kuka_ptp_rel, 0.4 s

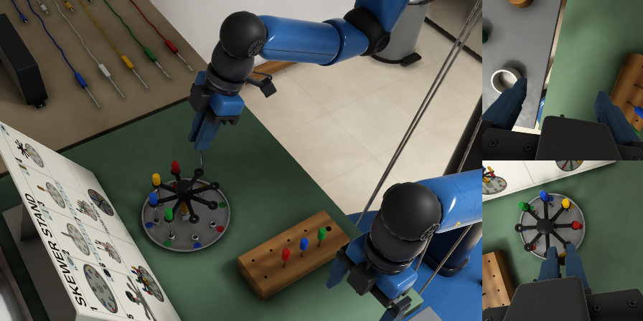R joints 1 15 102 -2 -96 7, 593 -237 172, 37 -5 -93, -15 -99 -1, 12. L joints -7 17 95 -1 -102 7, 563 160 131, 17 0 -99, 0 -100 0, 94. Torso joints 801. Base. Camera 970 361 954, -40 -50 -77, -80 59 3

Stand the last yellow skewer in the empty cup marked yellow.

R: PTP_REL {A1 0.72, A2 0.30, A3 -1.06, A4 0.32, A5 0.74, A6 -0.59}
R: GRIP(0.5)
L: PTP_REL {A1 -0.10, A2 0.12, A3 -0.22, A4 -0.06, A5 0.05, A6 0.08}
